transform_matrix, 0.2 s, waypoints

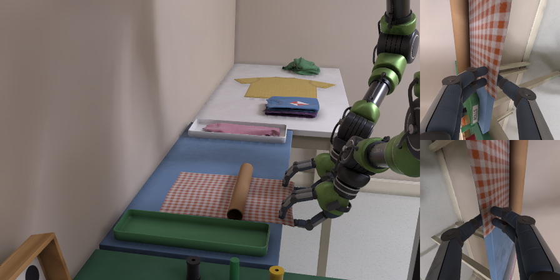R 286 -112 784, 87 2 -50, 50 1 87, 6, tips 0 -13 146, 12 10 147, -12 10 147. L 282 72 783, 86 2 -50, -50 -1 -87, 5, tips 0 10 146, 12 -12 147, -12 -12 147. Base. Camera 260 1140 1365, 19 -92 -34, -98 -20 1
right matrix: -0.021 0.496 0.868 0.286 1.000 0.006 0.020 -0.112 0.005 0.868 -0.496 0.784; gripper: 0.006; thumb: 0.000 -0.013 0.146; index: 0.012 0.010 0.147; middle: -0.012 0.010 0.147
left matrix: 0.018 -0.502 0.865 0.282 -1.000 -0.006 0.017 0.072 -0.003 -0.865 -0.502 0.783; gripper: 0.005; thumb: 0.000 0.010 0.146; index: 0.012 -0.012 0.147; middle: -0.012 -0.012 0.147
base: 0.000 0.000 0.000

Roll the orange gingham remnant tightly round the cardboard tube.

right matrix: -0.021 0.497 0.868 0.284 1.000 0.006 0.020 -0.112 0.004 0.868 -0.497 0.786; gripper: 0.000; thumb: 0.000 -0.008 0.146; index: 0.012 0.004 0.146; middle: -0.012 0.003 0.146
left matrix: 0.018 -0.502 0.865 0.280 -1.000 -0.006 0.018 0.072 -0.004 -0.865 -0.502 0.785; gripper: 0.001; thumb: 0.000 0.011 0.145; index: 0.012 -0.007 0.147; middle: -0.012 -0.007 0.147
